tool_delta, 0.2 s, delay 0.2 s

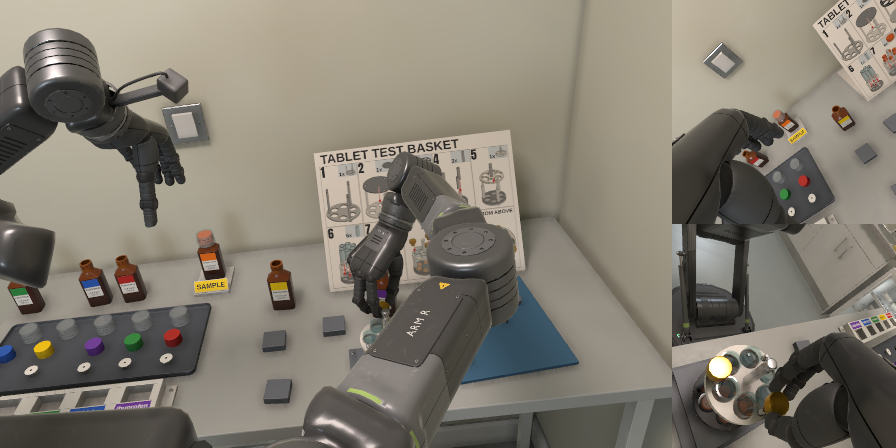R 12 596 715, 0 100 0, -76 0 -65, 17, tips 15 30 125, 24 62 126, 6 63 125, -10 43 56, -22 41 52. L -271 315 643, 0 100 0, -2 0 -100, 96, tips 15 12 123, 21 -106 124, 4 -106 125, -13 -107 122, -28 -104 102. Base. Camera 721, -6 51 86, 99 11 0

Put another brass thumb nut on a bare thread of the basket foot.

R500497505500500500485t502510498i499493498m500497499r500500500l500500500 L499500500 B500500500
